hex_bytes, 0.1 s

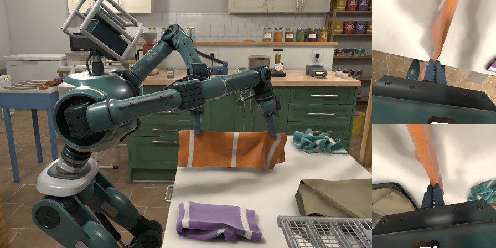R 304 364 1144, 26 97 -2, 5 1 100, 4. L 40 362 1158, 0 100 0, -4 0 -100, 4. Base. Camera 1312, 0 28 96, 100 0 0

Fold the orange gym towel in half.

7F980180480A78E804FC8800800800800800800FC4800800800
